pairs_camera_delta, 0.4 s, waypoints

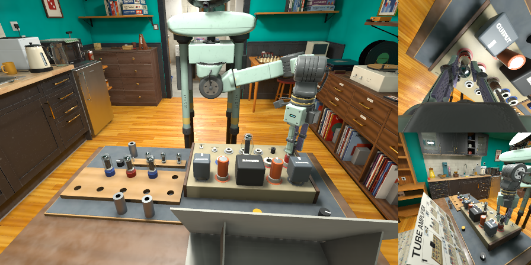R 304 44 683, 3 88 48, -77 33 -54, 27. Base. Camera 514, -2 -88 -48

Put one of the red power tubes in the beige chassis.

rotation rx=+0.1 ry=-0.1 rz=+0.1 grip=+13 | base forward=+0 left=-1 turn_left=+0.0
